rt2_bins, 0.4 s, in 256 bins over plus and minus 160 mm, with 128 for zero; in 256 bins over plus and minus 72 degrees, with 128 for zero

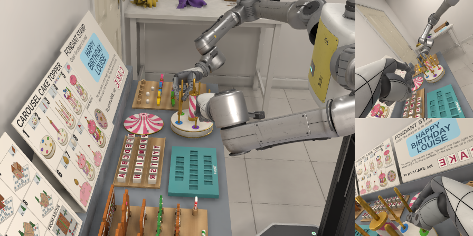R 567 -109 1003, 5 87 -48, 100 -4 3, 0, tips 17 43 134, 17 60 135, 7 49 68, -12 46 60. L 489 300 1138, 9 -33 -94, -25 91 -34, 0, tips 27 -85 102, 31 -119 131, 5 -44 70, -10 -41 63. Base. Camera 560 1314 1768, 1 -86 -51, -100 -3 3

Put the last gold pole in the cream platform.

0 128 128 121 128 128 128 255 128 128 128 128 128 128 128 128 128 128 128 128 128 128 128 128 128 128 255 128 128 128 128 128 128 128 128 128 128 128 128 128 128 128
